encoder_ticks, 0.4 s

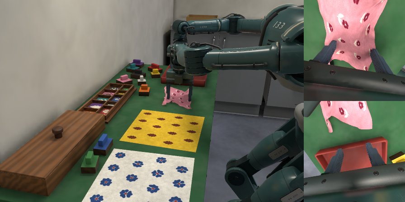R joints 79 56 -80 97 -96 91 -50, 476 -296 77, 0 0 -100, 100 1 0, 55. L joints 81 -9 -95 66 83 -83 -15, 443 -121 13, 0 0 -100, -100 0 0, 83. Torso joints 315. Base. Camera 279 1020 490, 22 -89 -40, -97 -24 0
2947,2688,1137,3155,958,3088,1479,55,2966,1949,968,2794,2995,1105,1878,83,315,0,0,2048

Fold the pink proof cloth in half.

2943,2688,1136,3155,956,3083,1479,55,2992,1958,989,2807,3016,1078,1877,74,318,0,0,2048
